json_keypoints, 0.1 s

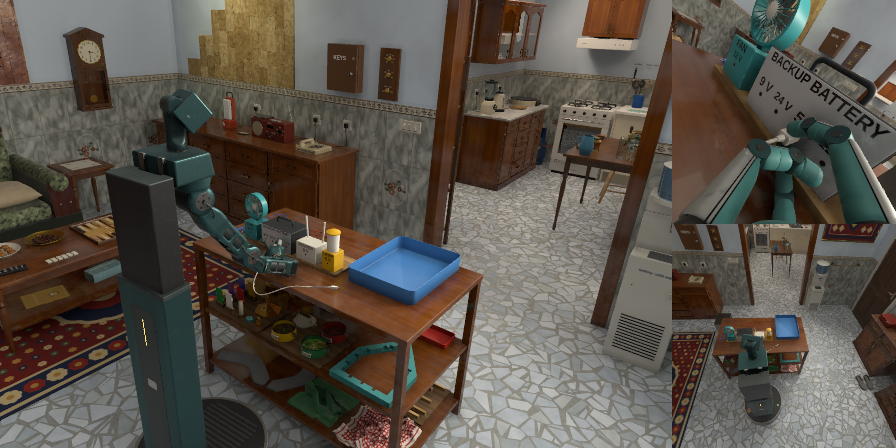R 632 138 52, 78 62 -3, 62 -78 3, 20, tips 0 30 107, 11 6 149, -11 6 149. Base. Camera -939 -1239 1040, 77 51 -39, 56 -83 3
{"arm": {"points": [537.9, 63.6, 55.5, 619.3, 154.0, 51.3, 644.3, 122.4, 52.4], "thumb": [0.0, 29.9, 106.8], "index": [11.1, 6.4, 148.6], "middle": [-11.0, 6.3, 148.6]}, "base": [0.0, 0.0, 0.000]}

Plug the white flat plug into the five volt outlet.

{"arm": {"points": [536.4, 65.0, 56.4, 617.8, 155.6, 52.2, 644.1, 121.9, 53.4], "thumb": [0.0, 29.8, 106.8], "index": [-12.7, -7.5, 131.2], "middle": [12.5, -7.4, 131.3]}, "base": [-0.1, 0.0, 0.000]}
